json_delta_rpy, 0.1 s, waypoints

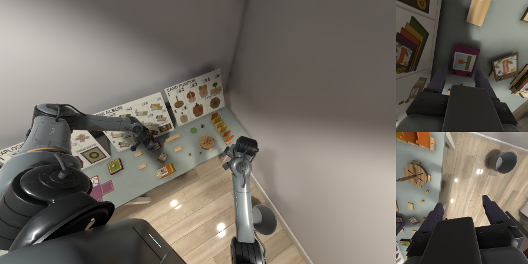R 463 5 226, 0 0 -100, 0 -100 0, 94. L 267 492 28, 0 0 -100, -33 -95 0, 66. Base. Camera 209 38 924, 35 27 -90, 62 -79 0

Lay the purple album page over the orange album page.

{"right": {"position": {"x": 0.1, "y": 0.0, "z": 0.0}}, "left": {"position": {"x": 0.0, "y": -0.4, "z": -9.5}, "rotation": {"roll": 0.1, "pitch": -0.2, "yaw": -0.5}}, "base": {"forward": 0.3, "left": -0.7, "turn_left": 0.0}}
